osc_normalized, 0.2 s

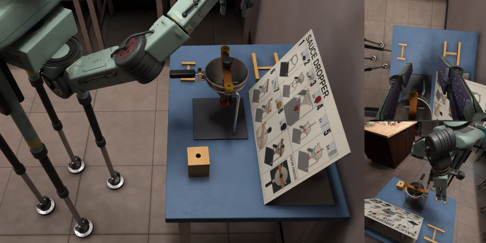R 642 307 1190, -16 28 -95, 86 51 0, 50. Base. Camera 934 -579 1859, -29 54 -79, 90 44 -3

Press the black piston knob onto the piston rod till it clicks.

done
